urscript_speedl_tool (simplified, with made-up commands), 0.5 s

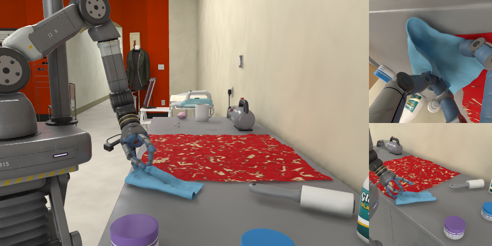R -111 270 777, 36 71 -61, 85 1 52, 0, tips 0 -1 121, 48 0 123, 0 8 125, -83 0 118. Camera 316, 0 19 98, 100 0 0

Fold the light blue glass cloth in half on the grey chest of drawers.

speedl(in_tool([0.004, -0.008, -0.014, 0.19, -0.25, 0.16]), a=5)
rq_move(255)
set_thumb([0.000, 0.000, 0.000])
set_index([0.000, 0.000, 0.000])
set_middle([0.000, 0.000, 0.000])
set_ring([0.000, 0.000, 0.000])
